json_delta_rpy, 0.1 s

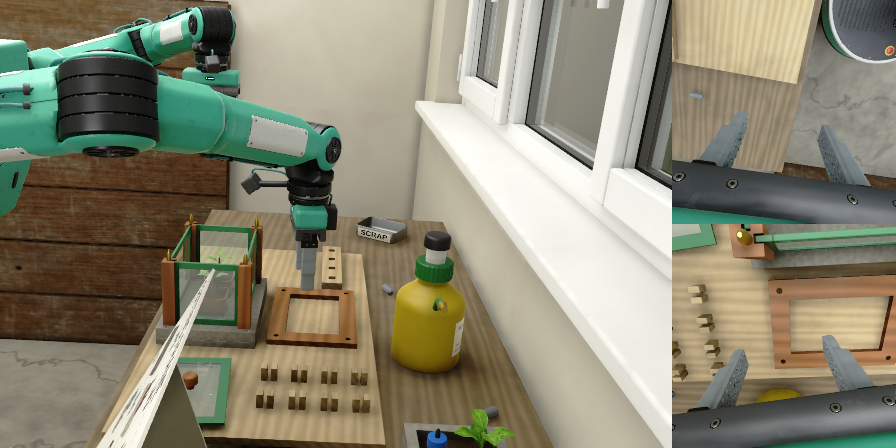R 662 -78 136, 0 0 -100, -12 99 0, 75. L 451 316 282, 0 0 -100, -100 1 0, 70. Base. Camera 668 -1088 567, 4 95 -32, 100 -2 6

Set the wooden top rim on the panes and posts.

{"right": {"position": {"x": 4.7, "y": -1.6, "z": -3.5}, "rotation": {"roll": -0.1, "pitch": -0.1, "yaw": -2.2}}}
